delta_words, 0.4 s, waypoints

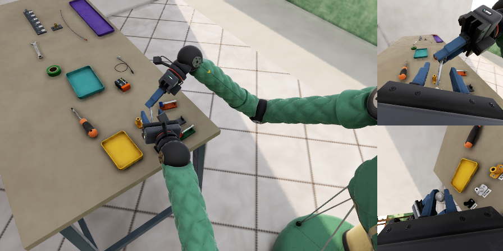R -133 660 628, -65 43 -63, -8 78 62, 20. L -124 674 595, -40 17 90, 90 25 35, 50. Camera 1646, 0 78 63, 100 0 0

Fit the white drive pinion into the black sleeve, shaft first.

R close 20 L right 1 down 1 away 1
